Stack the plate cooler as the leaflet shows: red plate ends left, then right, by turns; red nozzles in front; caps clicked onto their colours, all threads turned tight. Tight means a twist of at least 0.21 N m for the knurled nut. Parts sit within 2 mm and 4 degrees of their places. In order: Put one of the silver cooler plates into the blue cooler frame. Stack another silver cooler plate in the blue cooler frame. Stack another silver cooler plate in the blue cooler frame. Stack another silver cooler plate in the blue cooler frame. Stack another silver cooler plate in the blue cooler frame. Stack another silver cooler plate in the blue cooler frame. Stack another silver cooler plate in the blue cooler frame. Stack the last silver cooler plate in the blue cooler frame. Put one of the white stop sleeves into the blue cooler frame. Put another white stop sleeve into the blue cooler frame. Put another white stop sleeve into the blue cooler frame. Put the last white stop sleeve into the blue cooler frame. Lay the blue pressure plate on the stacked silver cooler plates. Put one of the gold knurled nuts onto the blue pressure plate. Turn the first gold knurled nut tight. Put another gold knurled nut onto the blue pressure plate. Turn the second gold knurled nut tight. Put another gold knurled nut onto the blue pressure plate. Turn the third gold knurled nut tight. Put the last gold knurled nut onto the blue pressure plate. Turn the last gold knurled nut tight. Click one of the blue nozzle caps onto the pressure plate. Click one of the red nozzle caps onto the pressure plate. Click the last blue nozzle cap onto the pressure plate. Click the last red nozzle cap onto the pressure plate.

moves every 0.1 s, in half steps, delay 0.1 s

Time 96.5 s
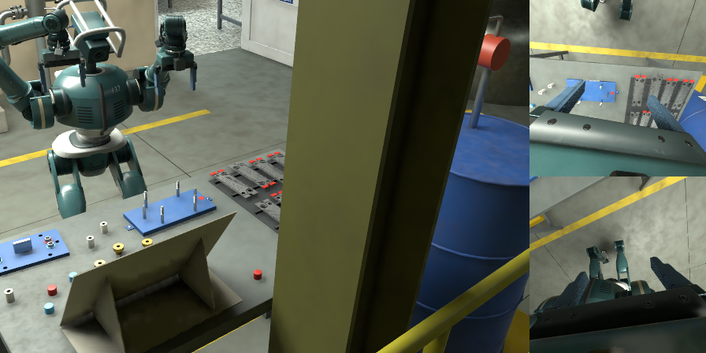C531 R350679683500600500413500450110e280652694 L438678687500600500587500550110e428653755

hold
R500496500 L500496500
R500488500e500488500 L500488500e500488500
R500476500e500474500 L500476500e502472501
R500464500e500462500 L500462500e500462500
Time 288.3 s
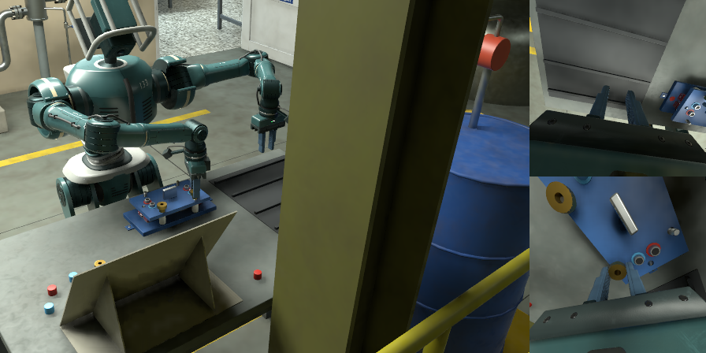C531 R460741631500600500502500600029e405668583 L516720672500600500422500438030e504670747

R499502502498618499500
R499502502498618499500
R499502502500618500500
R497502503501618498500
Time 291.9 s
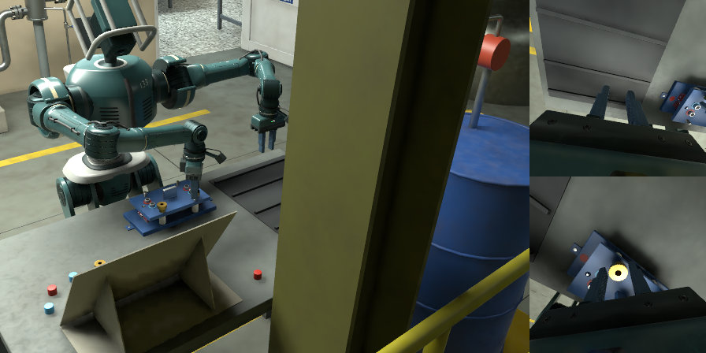C531 R460742632499600500530500405038e404673582 L516720672500600500422500438030e504670747

R500500500500442500500
R500500500500470500500
R500500500500490500500
hold
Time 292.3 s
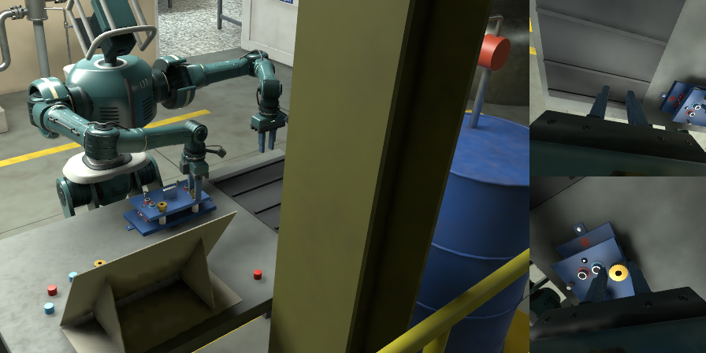C531 R460742632500600500549500413038e404673582 L516720672500600500421500438030e504670747

hold
R500500500500526500488
R500500500500554500500
R500500500500582500500
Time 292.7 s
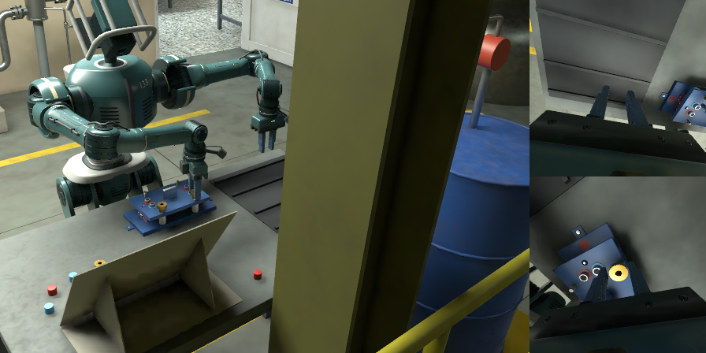C531 R460742632500600500523500403030e405673582 L516720672500600500421500438030e504670747

R499500502501604498500
R499500502501616498500
R499500502501618498496e500492500
R499500502500616500500
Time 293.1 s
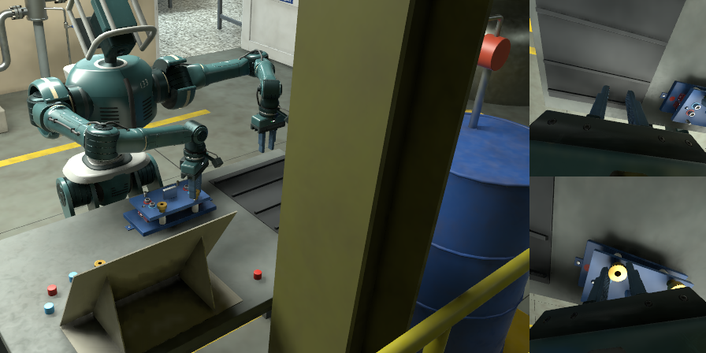C531 R460742631500600500450500414030e404673582 L516720672500600500422500438030e504670747

R499500502500616500500
R499498502501616498500
R499498502501616498500
R499498502500616497500
